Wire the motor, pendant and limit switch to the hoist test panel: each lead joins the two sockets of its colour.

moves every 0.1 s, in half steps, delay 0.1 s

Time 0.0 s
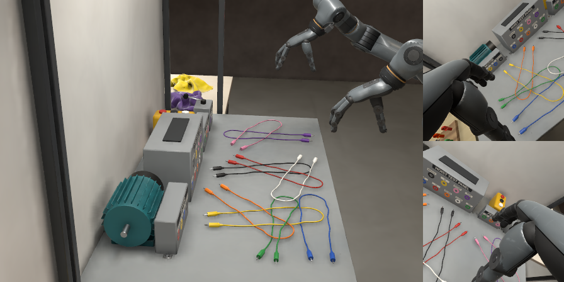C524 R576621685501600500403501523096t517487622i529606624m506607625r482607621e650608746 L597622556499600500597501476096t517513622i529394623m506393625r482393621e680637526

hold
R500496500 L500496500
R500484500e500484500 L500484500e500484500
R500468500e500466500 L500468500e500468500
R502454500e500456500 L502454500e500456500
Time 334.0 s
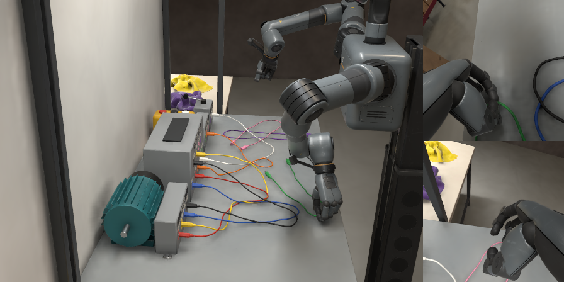C524 R552662776463593498538517591010t517528608i526564609m506544575r487540567e642586773 L587711588491599512469486594000t518463608i524451610m506454563r486457556e560604548

hold
Lm500500501
Lr500500501
R499500494
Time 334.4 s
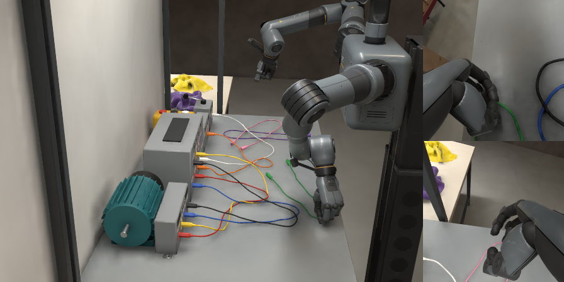C524 R552662776463593498539517591010t517528608i526564609m506544575r487540567e642586773 L587712587491599512469486594000t518463608i524451610m506454563r486457555e560604548

R501508472500506500500 Lt500494496i499505494m500501503r500501503
R503516445500512500500 Lt500503499i501494498m500500506r500503506
R502524415502518500500 Lt499509500i501486499m500501509r500502506
R502530395502524500500 L498500502t499510501i501485500m500500506r500503507
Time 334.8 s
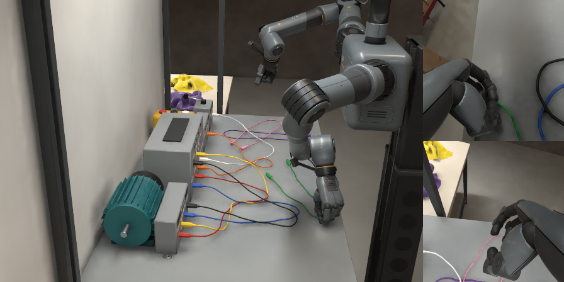C524 R552665768463593500544517588010t517528608i526564609m506544575r487540567e638586774 L587711587491599512469486594000t518463606i524448608m506455567r487459560e560604548

R503534387502530500500 Li501489501m500500505r500500506
R503534385502532500500e360496487 L498498502i500496501m500501504r500500504
R503534387502534500500 L500494504t500501500m500501503
R503534387502536500500 L500490502
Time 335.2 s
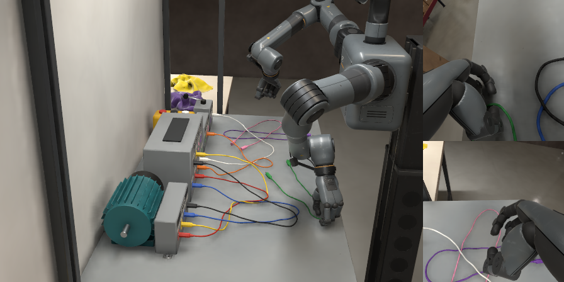C524 R553672744464593511562515577010t517528608i526564609m506544575r487540567e612585774 L587711588491599512469486594010t517472608i526435609m506456574r487459566e560604548

R505534387502538498500 L496474496
R503532387502540498500 L485456489
R503532387502540498500 L456442482498500502500
R503534387502540498500e407548427 L427436475498500504500
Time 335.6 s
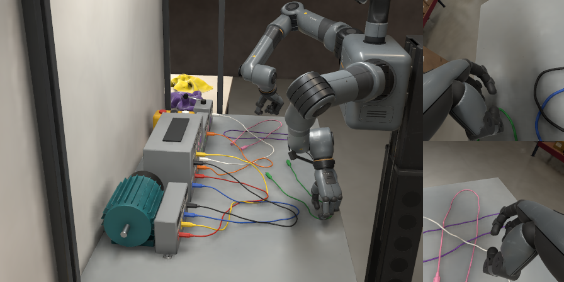C524 R554679720470593523582512556010t517528608i526564609m506544575r487540567e583591763 L584704586491599512469486594010t517472608i526435609m506456575r487459567e563599545

R503534387500538500500e422546423 L416438462499502508500e597444441
R503534385500538500500e434550422 L414440446499504512500e622464436
R503532387500538498500e444554421 L419440433497504512500
R501532387500538498500 L423440429497504514500
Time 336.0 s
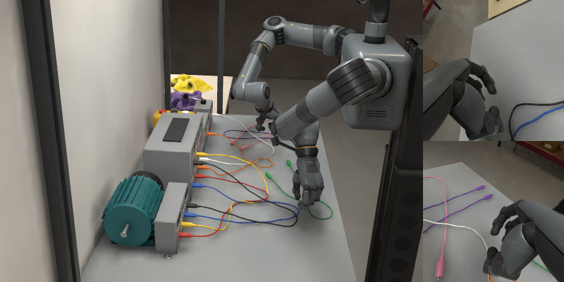C524 R556686696480592532595510531010t517528608i526564609m506544575r487540567e564602745 L566690577485598511472485595010t517472608i526435609m506456575r487459567e583587534

R501534387500536500500 L423440431498504516500
R502536389500534500500 L423442431496502516500
R499536388498532500500 L423442431496504516500
R500536390498530500500 L423442431497504514500
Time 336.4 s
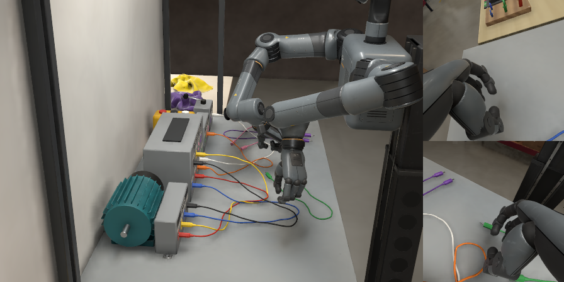C524 R558694668491592538600508502010t517528608i526564609m506544575r487540567e555617722 L547675560473596510476484596010t517472608i526435609m506456575r487459567e611587527

R499532402498524500500 L423442431497504514500
R498526420498518500500 L427444433497504514500
R499518444 L438452444499502510500
R499514464 L452462458499502506500
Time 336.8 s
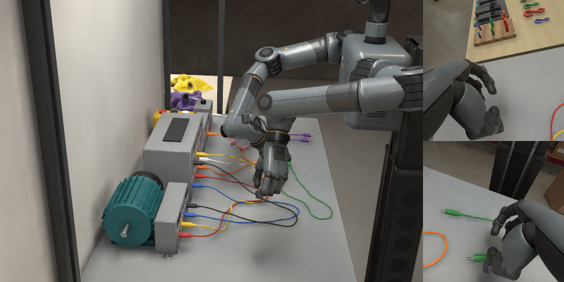C524 R558699651497592539599508489010t517528608i526564609m506544575r487540567e554623710 L532665546466593510480483596010t517472608i526435609m506456575r487459567e617588527

R498508482 L474478478498500504500
L491494493
hold
hold
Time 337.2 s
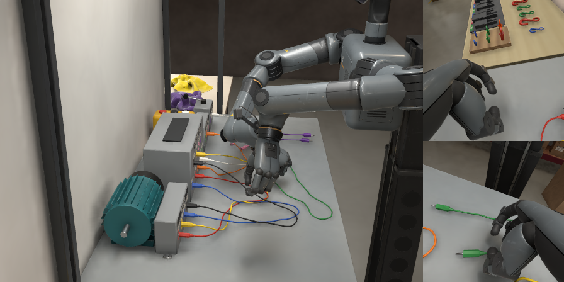C524 R558701647497592539599508489010t517528608i526564609m506544575r487540567e555625705 L527661542464593509481483597010t517472608i526435609m506456575r487459567e617587527

hold
hold
R493516515500502500500
R491532527500504500500
R491540527500504500500
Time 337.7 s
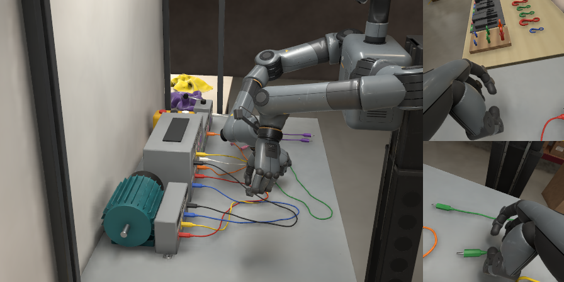C524 R557703649497592539599508488010t517528608i526564609m506544575r487540567e555626707 L528661542464593509481483597010t517472608i526435609m506456575r487459567e617587527

R494538519 L500498502
R497532508500502500500
R498524502
R500518500
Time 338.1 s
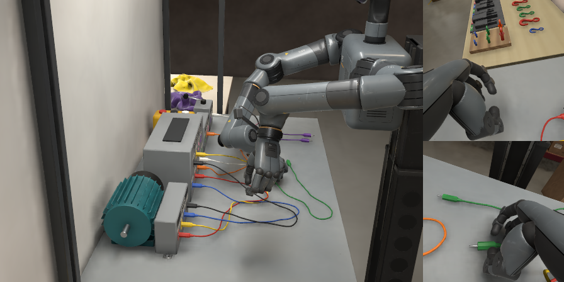C524 R556710653498592539599508486010t517528608i526564609m506544575r487540567e556629708 L528661542464593509481483597010t517472608i526435609m506456575r487459567e617587527

R500512500
R500506500
Rt500501500i500498500m500500499
Rt500505499i500495499m500500497r500500497
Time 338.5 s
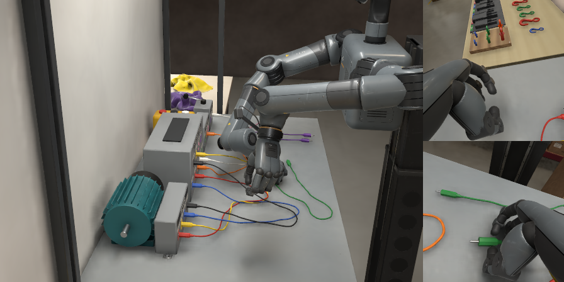C524 R556712653498592539599508486010t518528607i526564608m506544575r487540567e556630707 L528661542464593509481483597010t517472608i526435609m506456575r487459567e617587527

Rt500508497i499492497
Rt500510497i499491496m500500497r500500497
R500504502t502516494i499486493m500500497r500500497
Rt503521490i499482489m500500497r500500497
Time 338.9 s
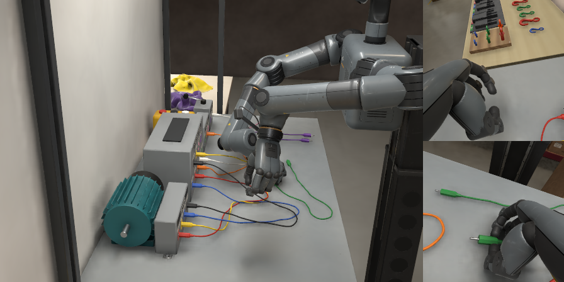C524 R556713652498592539599508486001t518533605i525558606m506544572r487540564e556630707 L528661542464593509481483597010t517472608i526435609m506456575r487459567e617587527

Rm500500497
Rt503521490i498482489m500500497r500500497
Rm500500497
Ri498481488m500500497r500501497
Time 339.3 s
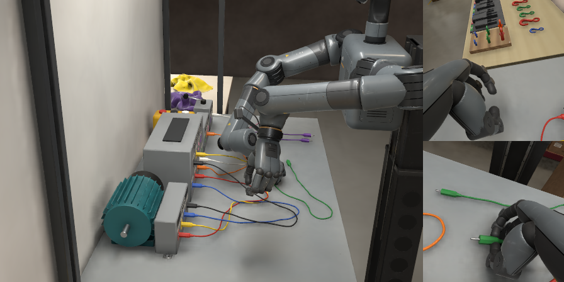C524 R556713653498592538599508486000t517536605i525557607m506544568r487540560e556630707 L528661542464593509481483597010t517472608i526435609m506456575r487459567e617587527

Rt504521489m500500497
hold
R502500500i498480487m500501498r500501498
R502486500
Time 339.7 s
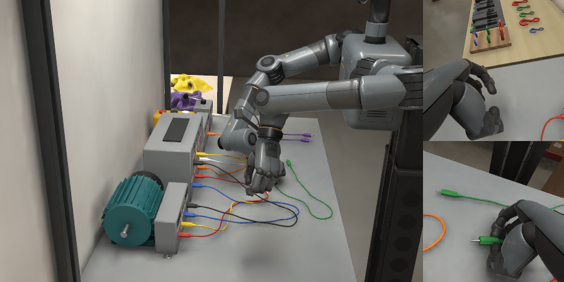C524 R556713653498592538599508486000t516536605i525557607m506544565r487541558e556630707 L528661542464593509481483597010t517472608i526435609m506456575r487459567e617587527

R498468502500498500500
R491446511500486502500t507518491i499483489m500500499r500501499
R484436524498470504500t507514494i499487492m500501498r500501499
R473440537497458506500t506510497i499490495
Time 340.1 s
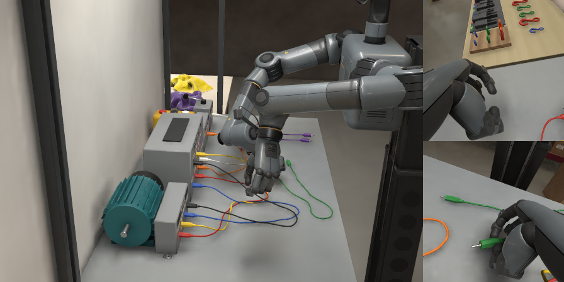C524 R555706654495592538599509490000t513537605i525556607m506545564r486542556e555626709 L527661542464593509481483597010t517472608i526435609m506456575r487459567e617587527

R466452547495448509500t506513495i499488493m500500499
R461466552495442509500t506516492i499486491m500499501
R459480554495442509500t506519489i499484488
R457490556493442507500t507521488i499482487r500500501
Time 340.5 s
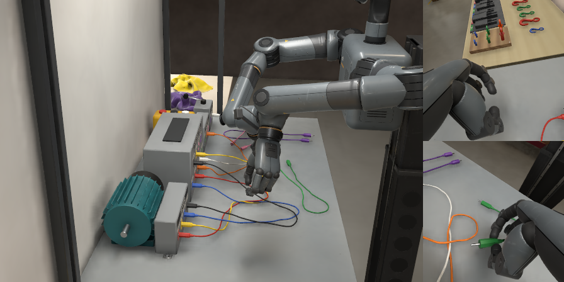C524 R547696663477593529595515527000t514536607i525556608m506545562r486543556e553614715 L528661542464593509481483597010t517472608i526435609m506456575r487459567e617587527

R455498556493440507500t507518490i499484489
R449504555490440505500t506514493i499487492m500500499r500501500
R445508551490444503500t506513494i499488493
R438512542492450503500t505509496i499491495r500500499
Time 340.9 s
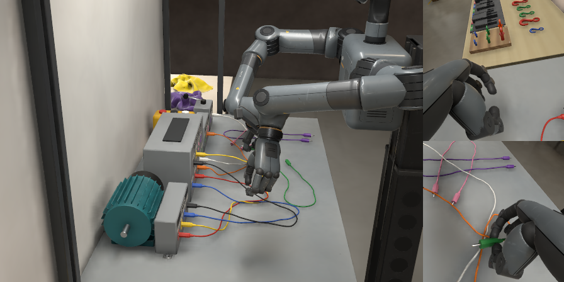C524 R535695676463593506570523568000t513536606i525556608m506545563r486544556e555604727 L528661542464593509481483597010t517472608i526435609m506456575r487459567e617587527

R433514531494458503500t505511495i499490494r500499500
R441512518496476500500t505513493i499487492m500500501
R457510508498492500500t506516491i499485490
R476506502t506516492i499486491
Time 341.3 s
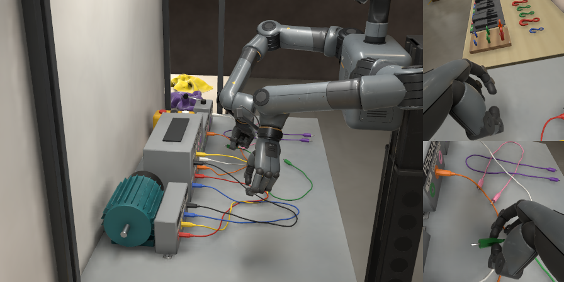C524 R523697681463592493551527582000t514536606i525556608m506545562r486543556e557603730 L528661542464593509481483597010t517472608i526435609m506456575r487459567e617587527

Rt505511495i499490494m500501499
Rt504510496i499491495
Rm500501500
R498500500500502500500m500499501
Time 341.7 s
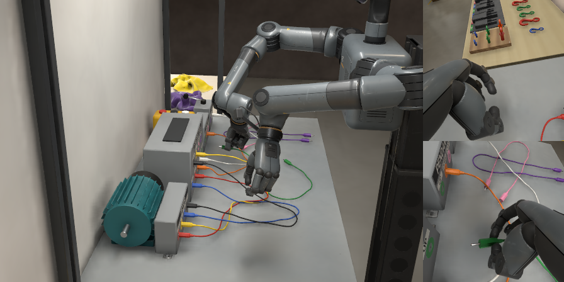C524 R520698681462592493551527582000t514536607i525557608m506546562r486543556e556604730 L528661542464593509481483597010t517472608i526435609m506456575r487459567e617587527

R486504499498510496500
R474508498497518492500
R464512499497518492500
R460518502497512494500t505513493i499488493
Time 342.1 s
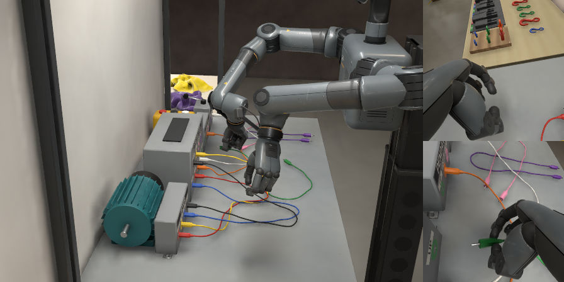C524 R517699681465593494557527578000t514536607i525557608m506545563r486543556e556606728 L528661542464593509481483597010t517472608i526435609m506456575r487459567e617587527

R468522503498506498500t505515492i499486492
R478520502t506517491i499484490
R490512501i499485490
Rt505512494i499489493m500501499r500501500
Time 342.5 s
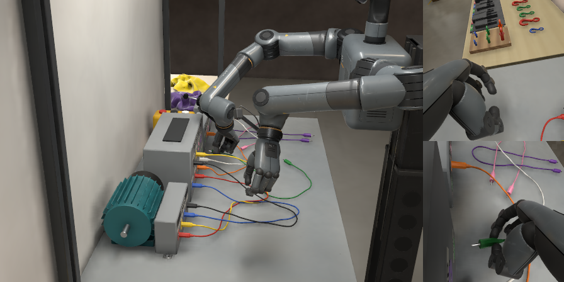C524 R510704681467594495563526574000t513536606i525556608m506545563r486543556e555611724 L528661542464593509481483597010t517472608i526435609m506456575r487459567e617587527

Rt505510495i500491495
hold
hold
R494500503
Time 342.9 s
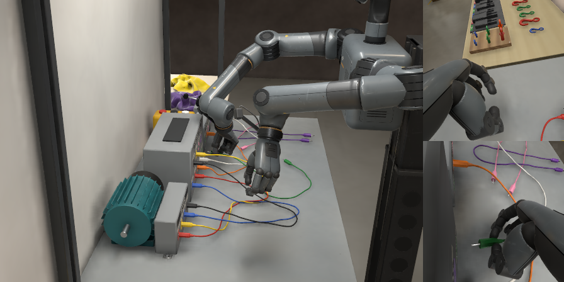C524 R510704681466594495562526574000t514536606i525556608m506546562r486544556e555611724 L528661542464593509481483597010t517472608i526435609m506456575r487459567e617587527

R486500503500502500500
R482500502
R480498502
R484498502
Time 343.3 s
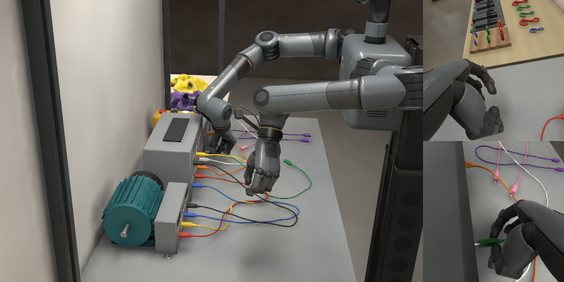C524 R507704682466594495563526573000t514536606i525557608m506546562r486544556e555612723 L528661542464593509481483597010t517472608i526435609m506456575r487459567e617587527

R488500501
R490500501
R492500501
R494500501
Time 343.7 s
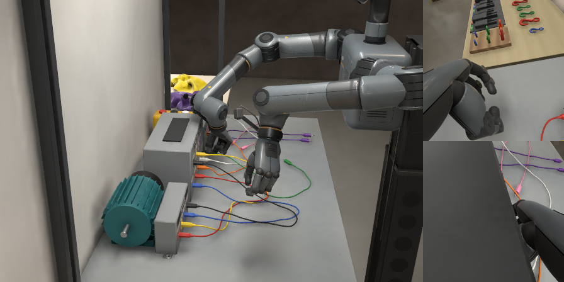C524 R504704682467594495563526573000t514536606i525557608m506546562r486544556e554612722 L528661542464593509481483597010t517472608i526435609m506456575r487459567e617587527

Rt504513494i499489493m500499501r500499501
Rt505515493i499486492
Rt506517491i499484490
R496498502500502500500t507520488i499482487
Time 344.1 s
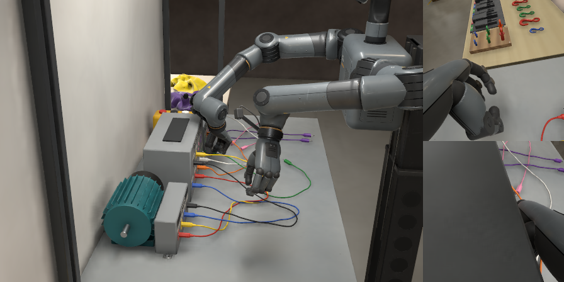C524 R504704682467594495563526573000t513537606i525557608m506545563r486543557e554613721 L528661542464593509481483597010t517472608i526435609m506456575r487459567e617587527

R494496501500508500500t507521487i498480485
R488496499500516500500
R486496499500518500500t508521487i498479485
R486496499500518500500t509520489
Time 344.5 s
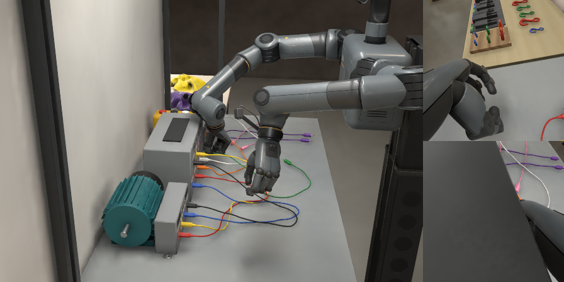C524 R503703682466594497567526569000t511539605i525556608m506545563r486543557e554613720 L528661542464593509481483597010t517472608i526435609m506456575r487459567e617587527

R486498499500514502500
R486498499500510502500t511520489i498479485
R484498500
R482500502
